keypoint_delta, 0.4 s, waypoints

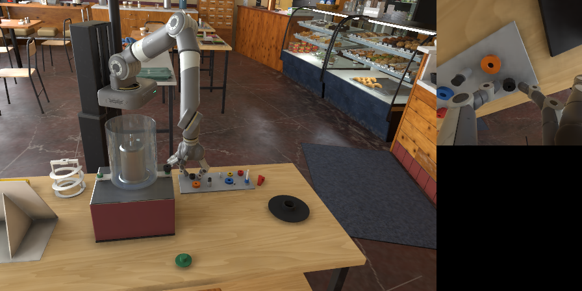R -68 752 1151, 4 98 17, -95 -2 32, 36, tips 0 -31 176, 30 125 157, 0 28 178, -30 125 157. Base. Camera 787, 3 47 88, 100 -6 0

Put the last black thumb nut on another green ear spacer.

R500502500490500503509500497t500507500i500501500m500495500 B500500500
